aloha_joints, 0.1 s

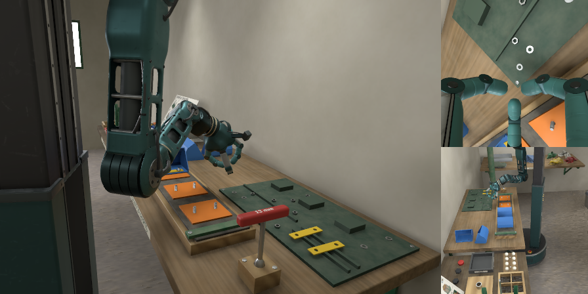R joints -65 -17 128 -42 -57 -133, 307 258 955, 38 25 -89, -82 -36 -46, 21, tips 0 -19 137, 16 9 136, -16 9 136. Torso joints 768. Base. Camera 107 -558 1242, 20 95 -26, 98 -19 4
[-1.137, -0.293, 2.235, -0.735, -1.003, -2.320, 0.14, 0.000, -0.019, 0.137, 0.016, 0.009, 0.136, -0.016, 0.009, 0.136, 0.768, 0.000, 0.000, 0.000]

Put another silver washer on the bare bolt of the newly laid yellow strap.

[-0.835, -0.255, 2.248, -0.479, -0.981, -2.567, 0.15, 0.000, -0.020, 0.136, 0.017, 0.009, 0.136, -0.016, 0.009, 0.136, 0.768, 0.000, 0.000, 0.000]
